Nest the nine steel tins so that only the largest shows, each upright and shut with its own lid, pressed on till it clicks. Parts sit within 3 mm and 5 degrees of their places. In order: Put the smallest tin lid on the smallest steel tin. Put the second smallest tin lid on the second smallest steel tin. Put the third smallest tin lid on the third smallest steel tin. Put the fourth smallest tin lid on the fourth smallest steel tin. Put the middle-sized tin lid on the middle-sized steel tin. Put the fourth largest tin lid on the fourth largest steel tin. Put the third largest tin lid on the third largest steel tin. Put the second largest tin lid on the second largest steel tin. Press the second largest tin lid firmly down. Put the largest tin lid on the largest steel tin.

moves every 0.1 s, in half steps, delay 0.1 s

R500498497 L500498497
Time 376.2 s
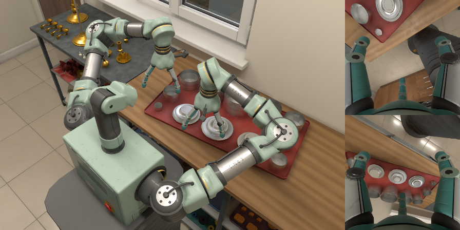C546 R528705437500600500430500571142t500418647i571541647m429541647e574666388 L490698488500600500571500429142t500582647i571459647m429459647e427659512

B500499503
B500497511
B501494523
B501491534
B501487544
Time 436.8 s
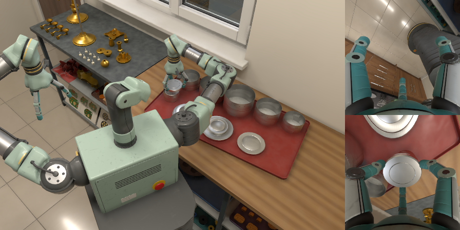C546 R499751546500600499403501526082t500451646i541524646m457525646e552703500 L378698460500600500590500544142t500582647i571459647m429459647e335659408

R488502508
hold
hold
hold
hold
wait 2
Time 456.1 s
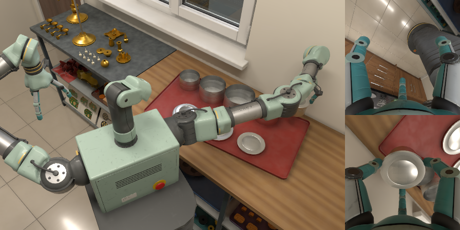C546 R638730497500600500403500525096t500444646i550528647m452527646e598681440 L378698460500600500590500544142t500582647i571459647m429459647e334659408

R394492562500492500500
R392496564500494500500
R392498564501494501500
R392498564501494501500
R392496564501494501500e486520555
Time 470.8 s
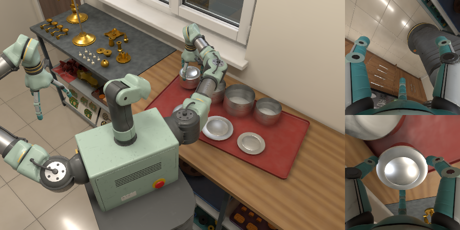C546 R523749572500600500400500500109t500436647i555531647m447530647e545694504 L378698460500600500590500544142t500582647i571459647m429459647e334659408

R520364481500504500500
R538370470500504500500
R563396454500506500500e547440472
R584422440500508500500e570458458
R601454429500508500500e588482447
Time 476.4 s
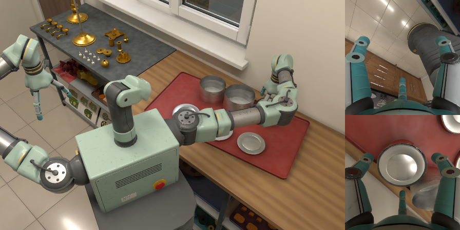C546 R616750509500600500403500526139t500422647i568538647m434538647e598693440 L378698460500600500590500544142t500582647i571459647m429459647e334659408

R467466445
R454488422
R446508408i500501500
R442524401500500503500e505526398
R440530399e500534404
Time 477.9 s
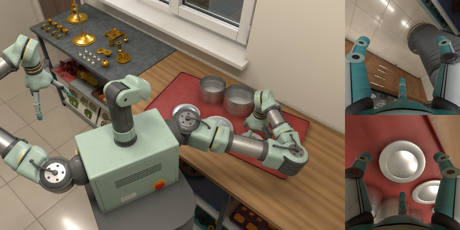C546 R590763465500600500403500526141t500422647i568539647m432539647e597705395 L378698460500600500590500544142t500582647i571459647m429459647e334659408

hold
R500510497e499516501
R501524499
R501534499
R501534499
R500530497
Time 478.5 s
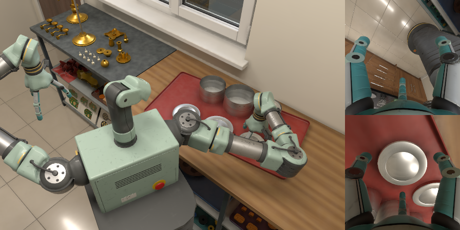C546 R590768466500600500403500526141t500422647i568539647m432539647e596709396 L378698460500600500590500544142t500582647i571459647m429459647e334659408

R499524496
hold
R499504496
hold
R499498499
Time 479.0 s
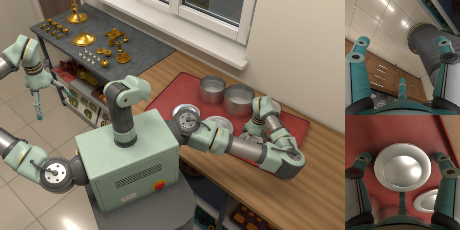C546 R590772465500600500403500526141t500422647i568539647m432539647e596711395 L378698460500600500590500544142t500582647i571459647m429459647e334659408

hold
Rt500504500i496498500m503498500
Rt500505500m504498500
Ri496498500m504498500
Rt500503500i496498500m504498500
Ri496498500m504498500
Rt500502500i496498500
Rt500502500i501500500m499500500
Rt500503500
Rt500504501i492495502m508496502
Rt500515502i477487502m523487502
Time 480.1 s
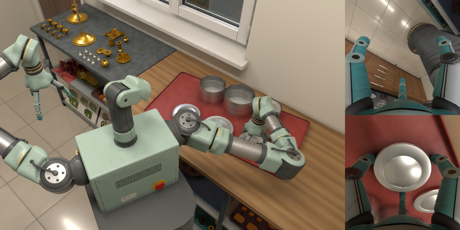C546 R590772465500600500403500526125t500430647i561535647m438535647e596711395 L378698460500600500590500544142t500582647i571459647m429459647e334659408

Rt500526501i464479499m536479499
Rt500528501i462478498m538478498
R500494497t500528501
R500484497
R500468500
R501444504
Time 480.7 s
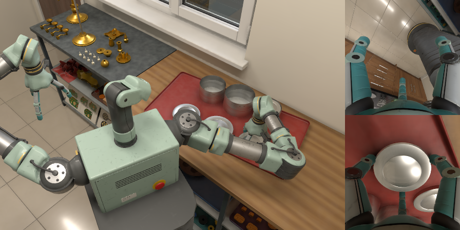C546 R590770465500600500403500526122t500430647i560534647m440534647e596709395 L378698460500600500590500544142t500582647i571459647m429459647e334659408

R507422513e511464517
R516410529
R527408549
R539422568
R546438583
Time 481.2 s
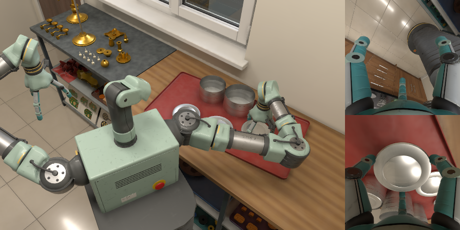C546 R595752474500600500403500526122t500430647i560534647m440534647e599699404 L378698460500600500590500544142t500582647i571459647m429459647e334659408

R551456592
R554468598501502499500e507478601
R557476598e502484603
R557482598e496488606
R554484595e490488606
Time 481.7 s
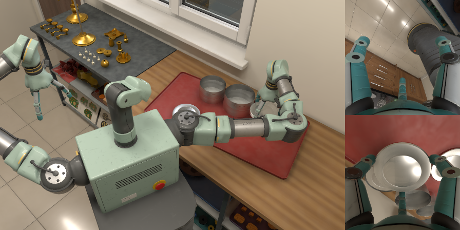C546 R608745496499600500404499527122t500430647i560534647m440534647e601693426 L378698460500600500590500544142t500582647i571459647m429459647e334659408

R551492589
R541500572
R530508549
R515506524
hold
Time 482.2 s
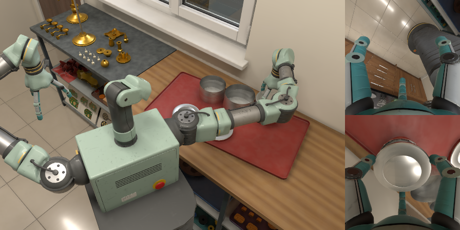C546 R616746511499600500404499527122t500430647i560534647m440534647e598692443 L378698460500600500590500544142t500582647i571459647m429459647e334659408

hold
Ri464478498m536478498
hold
R500498497
R502504490
R503508483
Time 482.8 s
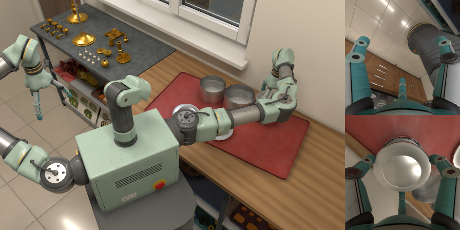C546 R616746511500600500404500527122t500430647i560534647m440533647e598692443 L378698460500600500590500544142t500582647i571459647m429459647e334659408

R502512482
R500512486
R499514493
R499514496
R500516497
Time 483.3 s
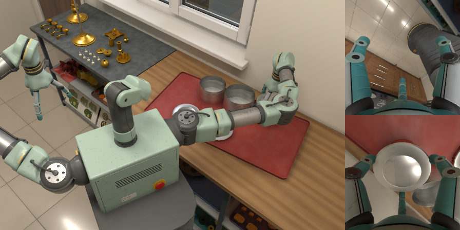C546 R617750509500600500404500527122t500430647i560534647m440533647e598693441 L378698460500600500590500544142t500582647i571459647m429459647e334659408

R500516497
R500516497
R500514497
R497514497
R499514499
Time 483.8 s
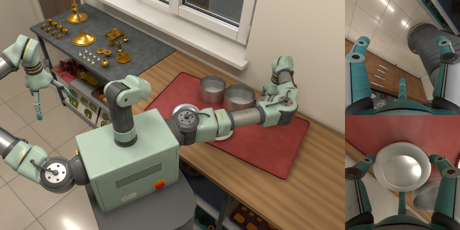C546 R617754509500600500404500527122t500430647i560534647m440533647e598694441 L378698460500600500590500544142t500582647i571459647m429459647e334659408

R500516497
R500518497
R500518497
Ri462480498m538480498
hold
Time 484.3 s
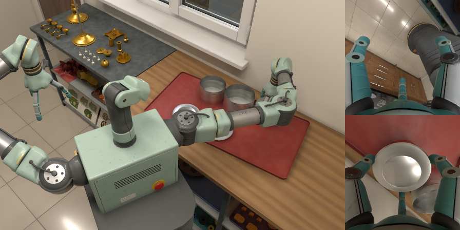C546 R617756509500600501404500527122t500429647i560533647m440533647e598694441 L378698459500600500590500544142t500582647i571459647m429459647e334659408

hold
R503506497
R503498497
R503494497
R502490496
R500484497
R500474497
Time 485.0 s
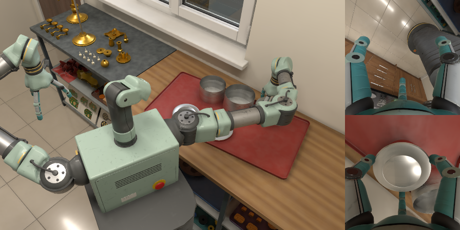C546 R617755509500600500404500527122t500430647i560534647m440533647e598694441 L378698460500600500590500544142t500582647i571459647m429459647e334659408

R499452496e500494503
R496428496500498500500e500490506
R496400496
R496376498
R494366500500498500500
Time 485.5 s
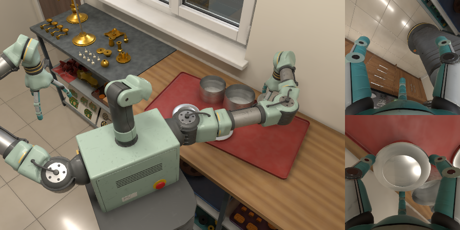C546 R617743509500600500403500526122t500430647i560534647m440533647e598690441 L378698460500600500590500544142t500582647i571459647m429459647e334659408

R489372503500496500500
R474396513500494500500
R453426526500494500500e485466536
R427460542500492500500
R408484554500490500500
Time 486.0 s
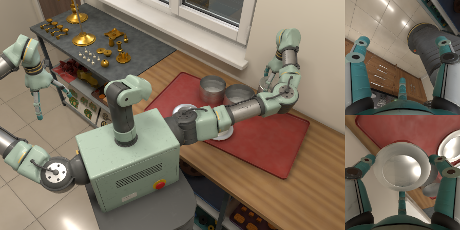C546 R612720512500600500403500523122t500430647i560534647m440533647e596681448 L378698460500600500590500544142t500582647i571459647m429459647e334659408

R398498561501490499500
R397502562503490500500
R394504562501488501500
R392504561501488501500
R394504560500488500500
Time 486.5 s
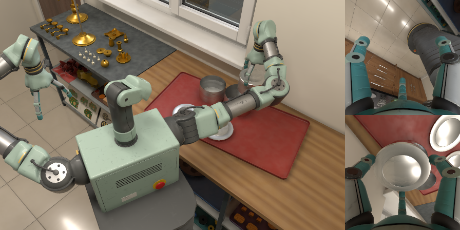C546 R589721527500600500401500514122t500430647i560534647m440533647e590688463 L378698460500600500590500544142t500582647i571459647m429459647e334659408

R395502561500490500500
R394498562501488499500
R394498562501488499500i463479498
R395502561503488500500e440500571 Le503500506
R402506557501490501500e440496565 Le503500506
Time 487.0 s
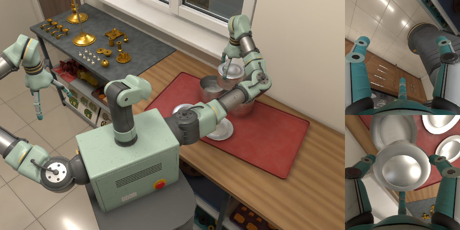C546 R566724542500600500400500505122t500430647i560534647m440533647e578692480 L378698460500600500590500544142t500582647i571459647m429459647e334659408

R422514543501492501500e451498550
R448518527500494500500e467502532
R474514511e485504517
Re491502508
hold
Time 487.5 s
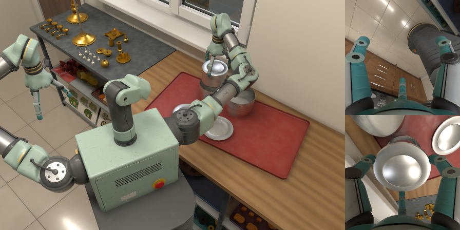C546 R552729551500600500400500500122t500430647i560533647m440533647e571692487 L378698460500600500590500544142t500582647i571459647m429459647e334659408

hold
hold
hold
hold
R499508493e503504497
R499528487e509508492
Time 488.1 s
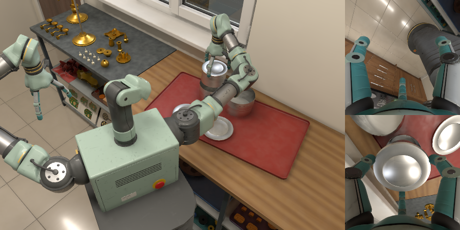C546 R552729551500600500400500500122t500430647i560533647m440533647e572693487 L378698460500600500590500544142t500582647i571459647m429459647e334659408

R499554487e510522488
R497566491e507528490
R497566494e504528493
R497554497
R499536496
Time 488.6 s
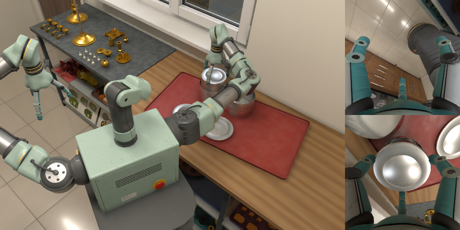C546 R552743550500600500400500500122t500430647i560533647m440533647e574698484 L378698460500600500590500544142t500582647i571459647m429459647e334659408

R499522496
R499516496
R499512496
R499506496
hold
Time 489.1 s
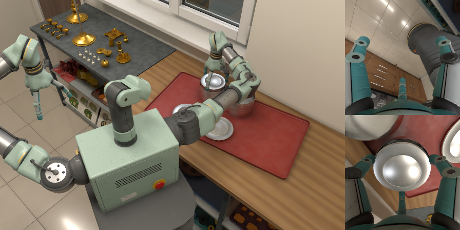C546 R552750550500600500400500500122t500430647i560533647m440533647e575700483 L378698460500600500590500544142t500582647i571459647m429459647e334659408

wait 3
Rm537479498
R499490496
R499488496
hold
hold
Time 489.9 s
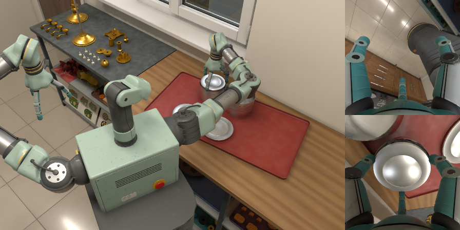C546 R552751550500600500400500500122t500430647i560533647m440533647e575700483 L378698460500600500590500544142t500582647i571459647m429459647e334659408

hold
R497498494t500521502i472484501m528484501
Rt500507501i490495501m510495501
Rt500499500i501500500m499500500
Rt500498500i502501500m498501500
Rt500497500i503502500m497502500
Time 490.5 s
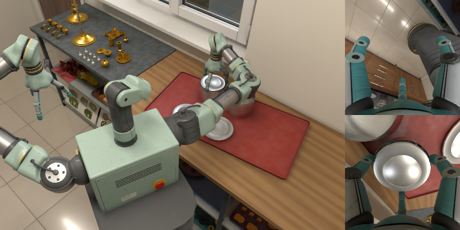C546 R552751550500600500400500500123t500429647i560533647m440533647e575700483 L378698460500600500590500544142t500582647i571459647m429459647e334659408

R499496496t500490499i510506500m490507500
R496484493t500493500i509506500
R489470488t500493500m494505500
R471468467t500497500i502502500
R450476445m500501500
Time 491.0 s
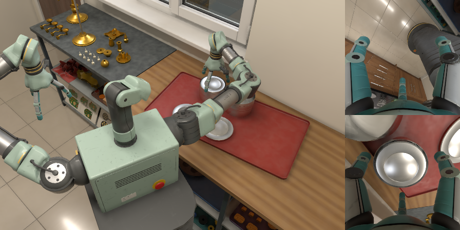C546 R551748548500600500400500500142t500419647i571540647m429540647e576699482 L378698460500600500590500544142t500582647i571459647m429459647e334659408

R433492426
R423506416
R420518413500500500500
R420522413
R419528414
